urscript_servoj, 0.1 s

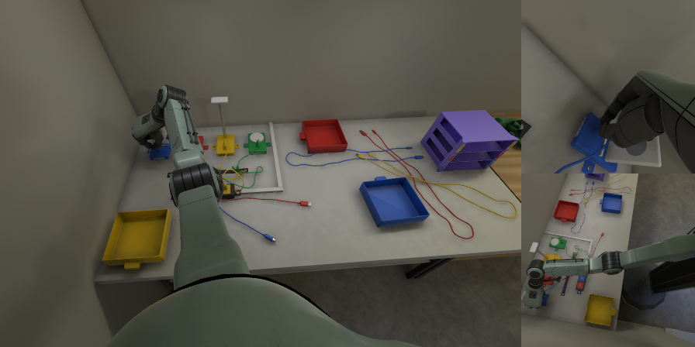R joints -4 57 41 35 -75 -79, 847 166 67, 24 -1 -97, 23 97 5, 0, tips 19 50 148, 24 67 150, 8 54 76, -13 51 67. Torso joints 547. Base. Head -17 51. Camera 98 -23 721, 60 -18 -78, -29 -96 0
servoj([-0.0637, 1.0001, 0.7156, 0.6086, -1.3126, -1.3859])
rq_move(255)
set_thumb([0.019, 0.050, 0.148])
set_index([0.024, 0.067, 0.150])
set_middle([0.008, 0.054, 0.076])
set_ring([-0.013, 0.051, 0.067])
set_torso([0.547])
set_base([0.000, 0.000, 0.0000])
set_head([-0.2980, 0.8988])

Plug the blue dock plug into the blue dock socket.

servoj([-0.0635, 1.0189, 0.6271, 0.6082, -1.2726, -1.4180])
set_thumb([0.022, 0.068, 0.141])
set_index([0.026, 0.047, 0.142])
set_ring([-0.013, 0.051, 0.068])
set_torso([0.546])
set_head([-0.2953, 0.8981])
